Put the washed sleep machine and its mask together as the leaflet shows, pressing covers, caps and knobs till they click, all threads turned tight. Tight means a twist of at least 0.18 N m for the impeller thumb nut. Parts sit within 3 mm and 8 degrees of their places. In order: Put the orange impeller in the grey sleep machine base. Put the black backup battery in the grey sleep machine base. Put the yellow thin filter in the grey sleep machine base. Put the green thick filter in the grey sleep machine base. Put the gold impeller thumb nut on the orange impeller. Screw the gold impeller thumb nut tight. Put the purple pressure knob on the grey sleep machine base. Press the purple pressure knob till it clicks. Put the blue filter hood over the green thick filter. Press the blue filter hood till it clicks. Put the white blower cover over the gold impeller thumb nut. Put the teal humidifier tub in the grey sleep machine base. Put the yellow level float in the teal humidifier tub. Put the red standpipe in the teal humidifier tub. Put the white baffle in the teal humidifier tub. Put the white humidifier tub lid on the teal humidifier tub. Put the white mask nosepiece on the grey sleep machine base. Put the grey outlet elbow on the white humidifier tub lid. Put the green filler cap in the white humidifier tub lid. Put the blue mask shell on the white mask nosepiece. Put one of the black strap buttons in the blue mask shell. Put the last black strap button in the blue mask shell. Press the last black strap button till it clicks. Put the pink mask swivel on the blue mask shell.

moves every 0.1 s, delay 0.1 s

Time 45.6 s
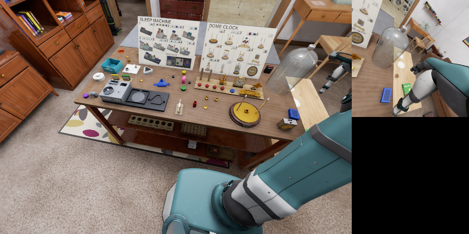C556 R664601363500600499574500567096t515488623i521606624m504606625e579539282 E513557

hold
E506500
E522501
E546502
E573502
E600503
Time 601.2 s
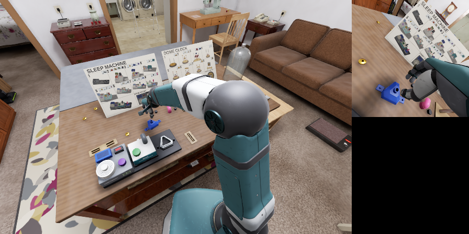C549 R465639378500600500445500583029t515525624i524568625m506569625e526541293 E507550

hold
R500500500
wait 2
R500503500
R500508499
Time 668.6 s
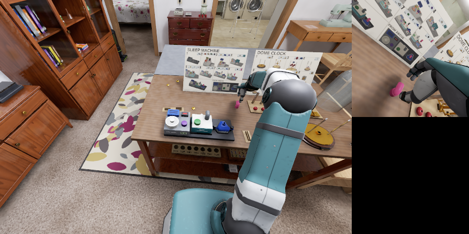C549 R605644418506600497528501596044t515517624i524576625m506577625e569555315 E507550

hold
hold
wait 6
R500503499500498499500
R499507499500497498500
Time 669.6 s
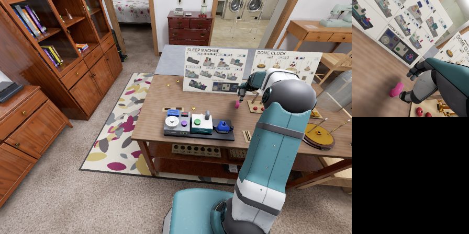C549 R605644418506600498528500596044t515517624i524576625m506577625e569556315 E507550

R499511499500497497500
R500513498499496497500
R500515499499497498500
R500516499500498499500
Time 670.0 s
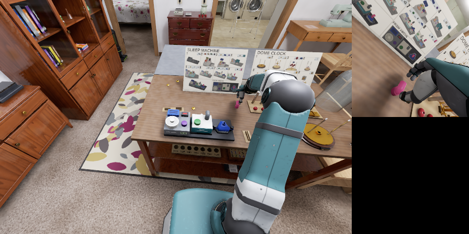C549 R605648417510600498523500597044t515517624i524576625m506577625e569556316 E507550

R500514499500499499500
R500511499
R500508500
R500505501
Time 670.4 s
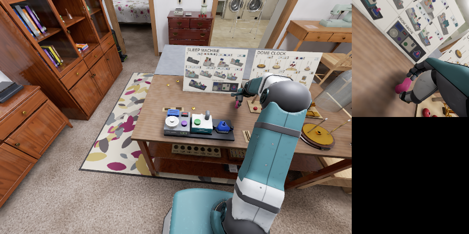C549 R605654417511599498522500598044t515517624i524576625m506577625e570558317 E507550

hold
hold
hold
Rt500505500i500495500m500495500
hold
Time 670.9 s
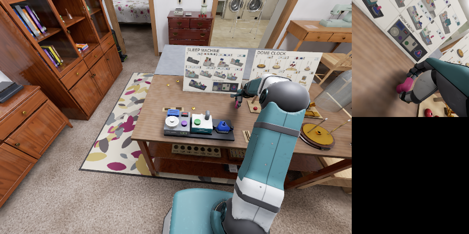C549 R605655417511599498522500598044t515518624i524576625m506576625e570559318 E507550

Rt500505500m500495500
Rt500504500i500496500m500495500
Rt500504500i500496500m500495500
Rt500499500i500496500m500498500
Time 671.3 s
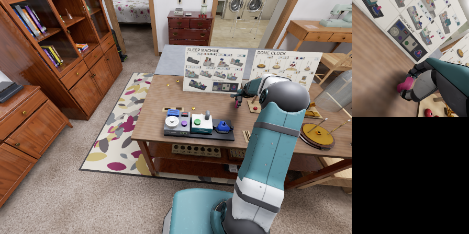C549 R605655417511599498522500598033t515523624i524571625m506570625e570559318 E507550

Rt500503500i500499500
Rt501508499i500499500m500498499
Rt501512497i500498499m500496498
Rt501511498i499497499
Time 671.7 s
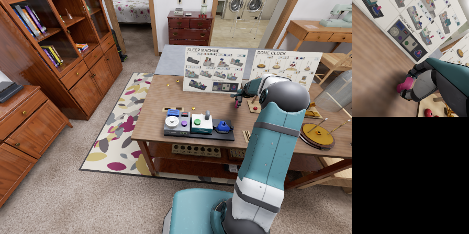C549 R605655417511599498522500598031t515523625i524570626m506569625e570559318 E507550

Rt501511498i499494499m500493499
Ri499493499m500493498
hold
hold
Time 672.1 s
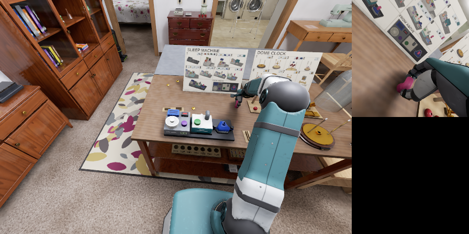C549 R605655417511599498522500598030t515524624i523569625m507569625e570559318 E507550

R500497499
R499494499
R496488495
R492482490500499500500
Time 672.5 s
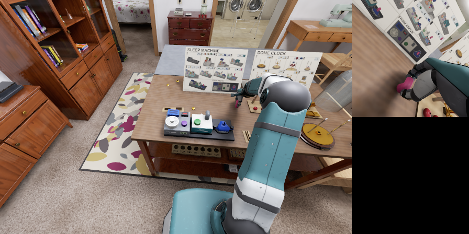C549 R605654417511599498521500598030t515524625i523569625m507568625e570558317 E507550

R485477479
R478476470500499500500
R473476462500498500500
R470477457499498501500
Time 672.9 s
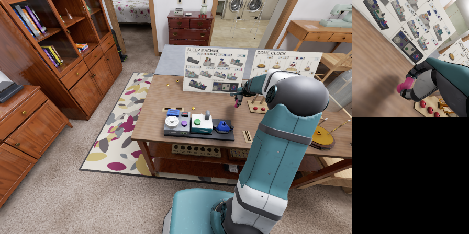C549 R598644407511599499520499598030t515524625i523569625m507568625e565549308 E507550

R469478454499498501500
R470479453499498501500
R468482454499497501500
R466487457499496501500
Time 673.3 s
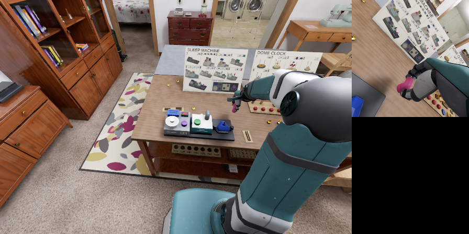C549 R585635387511599499516499599030t515524625i523569625m507568625e557537289 E507550

R466494462499496501500
R468499468499496501500i500495499m500495499
R474502477499496501500
R482503486
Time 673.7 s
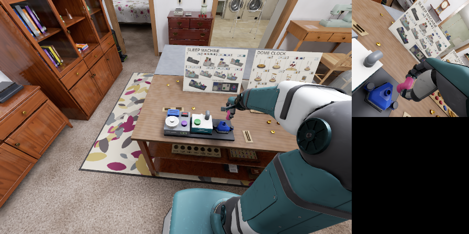C549 R573632373510599500511499599030t515524625i524569625m507568625e551532272 E507550

R490502493499499501500
hold
hold
hold
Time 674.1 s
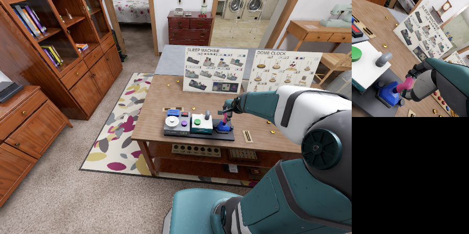C549 R568633369509600499509500600030t515524625i524569625m507569625e549532268 E507550

hold
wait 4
R500502500
R501505500500499499500
R501508500
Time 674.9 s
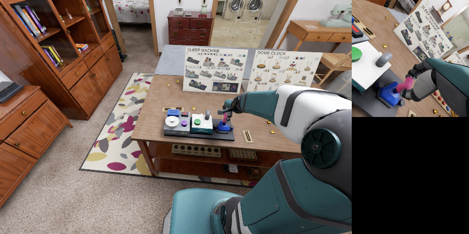C549 R568634369509600499509500600030t515524625i524569625m507569625e550532268 E507550

R501509499500499499500
R501509499
R500508500
R500506500
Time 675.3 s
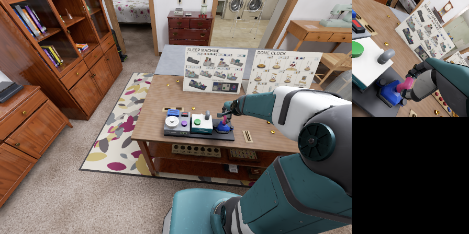C549 R568637369510599499507500600030t515524625i524569625m507569626e550532270 E507550

R500503500
hold
hold
R500501500
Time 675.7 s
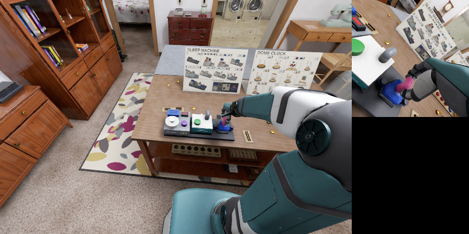C549 R568639369510599499507500600030t515524625i524569625m507569626e550532272 E507550

R500502500
R500504500
R500504500
R500503500
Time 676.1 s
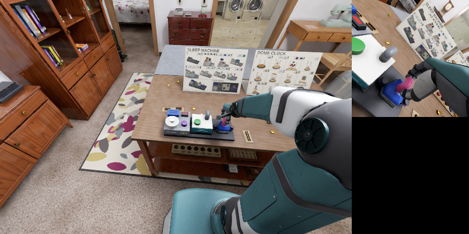C549 R568640369510599499507500600030t515524625i524569625m507569626e550532272 E507550

R500503500
hold
hold
Rt502515497i499494499m499493498
Rt503527492i498488497m499488496
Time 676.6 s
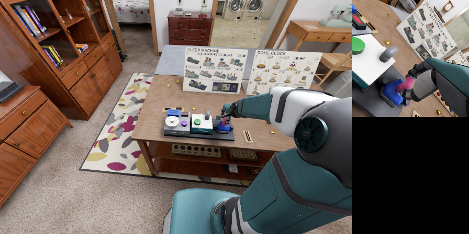C549 R568640369510599500507500600030t515524624i524569625m507569625e551533273 E507550

Rt504537485i498482495m499482493
Rt504537485
R500503500t504537485i498481494m499481493
R500504499m499481492
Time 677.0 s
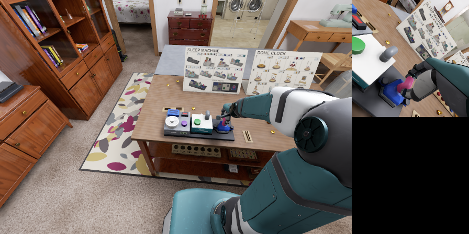C549 R568640369510599500507500600028t515525624i524569625m507568625e550533273 E507550

R500506499
R500507499
R500509499
R500511498
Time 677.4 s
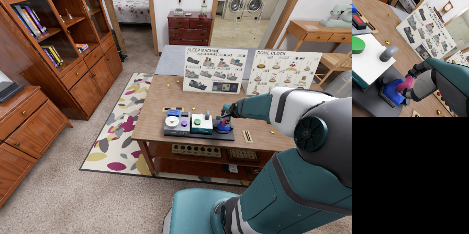C549 R569641369511599500507499600028t515525624i525569625m507569625e551533273 E507550

R500512498
R500514498
R500514498
R500515498
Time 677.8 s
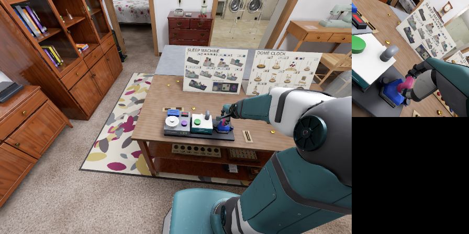C549 R569641369511599501507498600028t515525624i525568625m507568625e551533274 E507550

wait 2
R500514498
R500512498
R500510498
R500508499
R500505499
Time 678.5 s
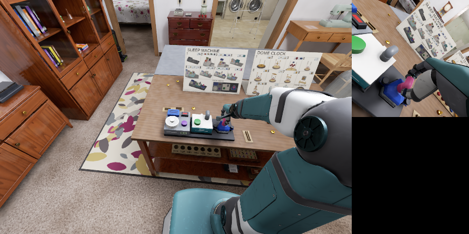C549 R569641369511599500507499600028t515525624i525568625m507568625e551533273 E507550

R500503499
R500502499
R500501499
hold
hold
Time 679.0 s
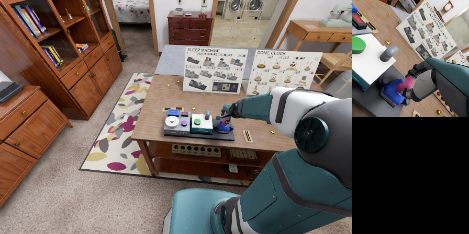C549 R568640368510599500507500600028t515525624i525568625m507568625e550532272 E507550

hold
R500500500
R500498500
R500497501
R501497501
R501498501
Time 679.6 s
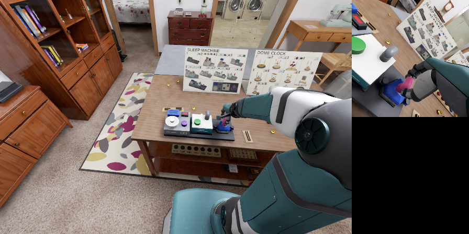C549 R568640368510599499507500600028t515525624i525568625m507568625e550532272 E507550

hold
hold
hold
R500501500
R500503500
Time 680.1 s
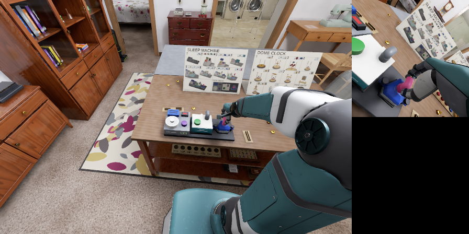C549 R569640369510599499507500600028t515525624i525568625m507568625e550532272 E507550

R500504500
R500504500
hold
hold
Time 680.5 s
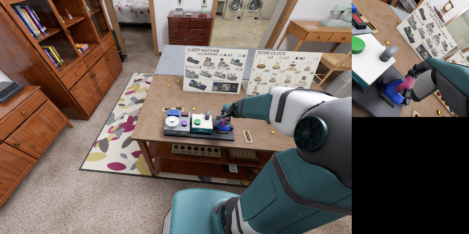C549 R569641369510599500507500600028t515525624i525568625m507568625e551533273 E507550

Rt503529490i497486496m498486495
Rt501510498i499495499m499495499
Rt500499500i500501500m500501500
Rt500497500i501503500m501503500
Rt500496500i501505500m501505500
Rt500494500i500508500m500507500
Rt500496500i499504500m499504500
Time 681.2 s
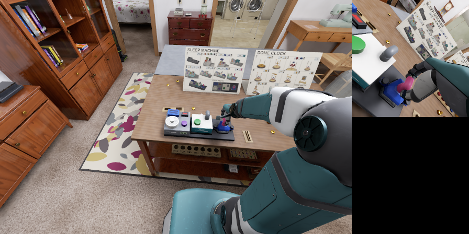C549 R569641369510599499507500600035t515521624i525571625m507571625e551533273 E507550

R500500500t500499500i499501500
hold
R500499500
R500497500
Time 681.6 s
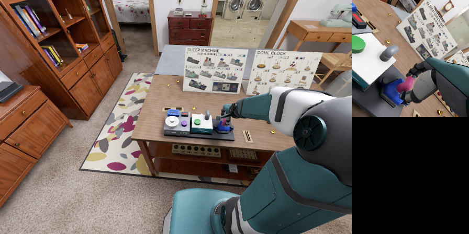C549 R569641369510599499507500600042t515518624i524575625m507575625e551533273 E507550

R500492500
R500487500
R500481500
R500478500
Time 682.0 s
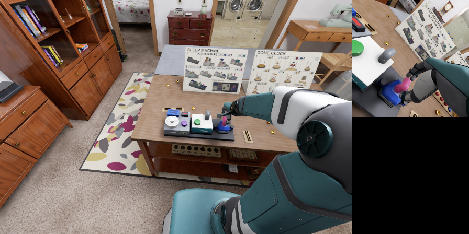C549 R568637369510599499507500600042t515518624i524575625m507575625e550532271 E507550

R500481500
R500486500
R500493500
hold
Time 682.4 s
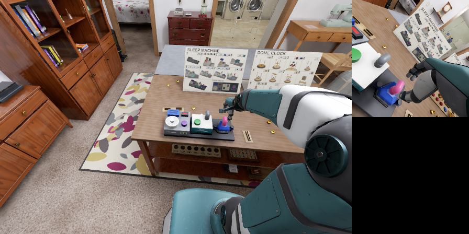C549 R568630369510599499507500600042t515518624i524575625m507575625e549532266 E507550

hold
hold
R500492500t500490500i500511500m500510500
R500483500
R500473500
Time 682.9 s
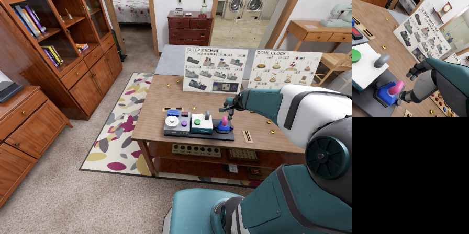C549 R568628369510599499507500600046t515517625i524577625m507577625e549532265 E507550

R500468500
R500471500
R500479500
R500489500
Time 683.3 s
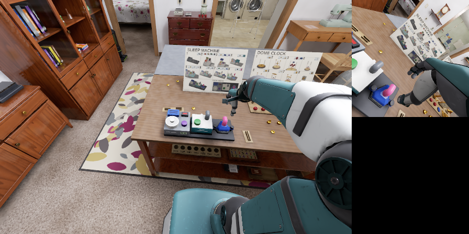C549 R568616369510599500507500600062t515509624i524586625m507585625e548531259 E507550

hold
hold
hold
hold
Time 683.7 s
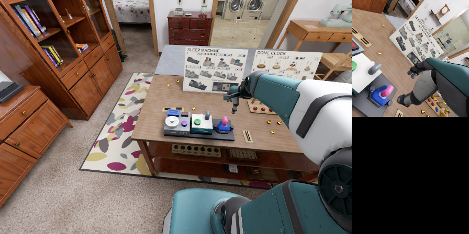C549 R568613369510599499507500600062t515508624i524586625m507585625e547531258 E507550

hold
hold
hold
hold
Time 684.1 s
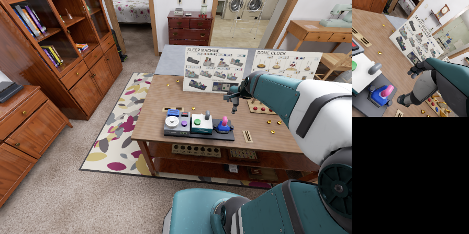C549 R568613369510599499507500600062t515508624i524586625m507585625e547531258 E507550

hold
hold
hold
hold
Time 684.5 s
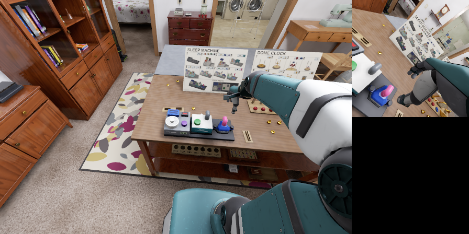C549 R568613369510599499507500600062t515508624i524586625m507585625e547531258 E507550

done
